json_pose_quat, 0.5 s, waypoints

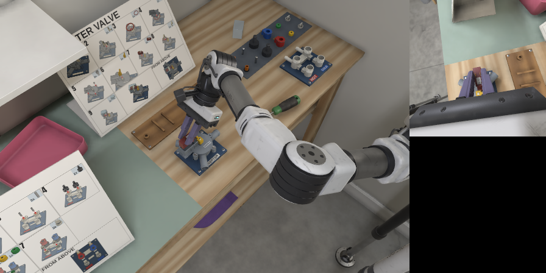R 706 293 115, 0 57 -82, 100 -1 -1, 16. Base. Camera 299 631 931, 38 -39 -84, -71 -70 0
{"arm": {"position": [0.706, 0.293, 0.115], "rotation": [0.214, -0.680, -0.669, -0.209], "gripper": 0.016}, "base": [0.000, 0.000, 0.000]}

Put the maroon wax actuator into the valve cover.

{"arm": {"position": [0.708, 0.290, 0.103], "rotation": [0.214, -0.677, -0.672, -0.208], "gripper": 0.000}}
